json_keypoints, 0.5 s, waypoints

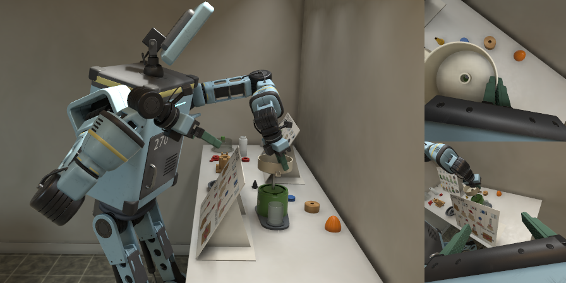R 346 -252 424, 43 71 -56, 86 -52 0, 110. L 478 190 223, 30 29 -91, 71 -71 1, 4. Base. Camera 787 -1248 714, -37 89 -26, 92 39 1
{"right": {"points": [294.1, -337.1, 491.1, 290.0, -218.6, 423.5, 401.2, -286.0, 423.8]}, "left": {"points": [442.1, 155.4, 332.3, 486.3, 181.6, 223.2, 469.5, 198.4, 223.0]}, "base": [0.0, 0.0, 0.000]}

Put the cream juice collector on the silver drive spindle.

{"right": {"points": [294.2, -337.3, 491.2, 290.1, -218.9, 423.6, 401.3, -286.2, 423.9]}, "left": {"points": [441.1, 157.4, 313.8, 482.5, 187.0, 204.6, 467.8, 200.7, 204.6]}, "base": [0.0, 0.1, 0.000]}
